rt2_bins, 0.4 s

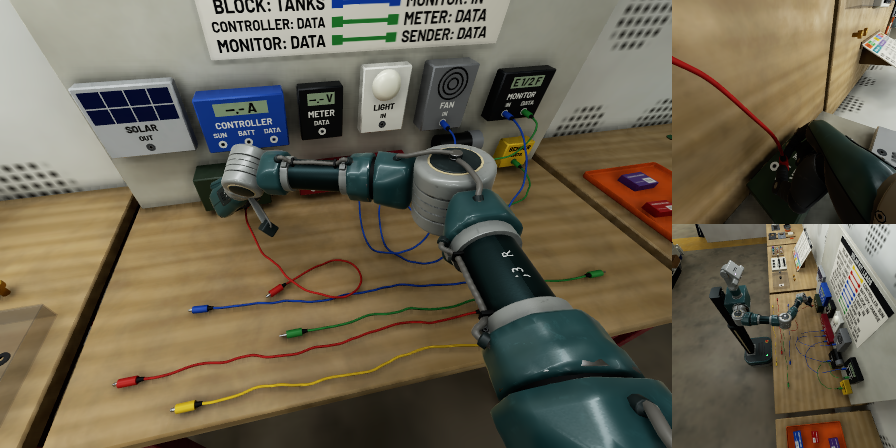R 694 81 64, 73 -27 -63, 0 92 -40, 3, tips 18 34 106, 18 58 108, 7 46 62, -10 43 56, -22 42 51. Base. Head -12 45. Camera 134 -19 521, 69 -15 -71, -21 -98 0

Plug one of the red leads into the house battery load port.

0 142 127 104 126 127 135 254 128 128 128 128 128 128 128 128 128 128 128 128 128 128 128 128 128 128 128 128
